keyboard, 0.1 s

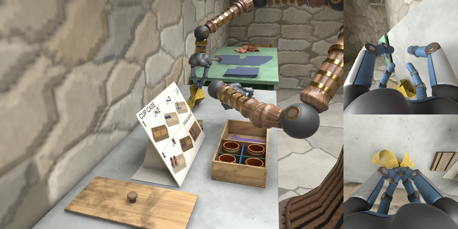R 143 463 1582, -5 100 -4, -75 -6 -66, 1, tips 0 -11 180, 9 1 181, -1 10 181, -12 2 179. L 340 490 1359, 56 44 70, 36 63 -69, 57, tips 0 38 179, 39 0 179, 0 -39 179, -39 0 179. Base. Camera 624, -1 38 93, 100 3 0

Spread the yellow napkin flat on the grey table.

R> d21 r16 s7 e1 x1
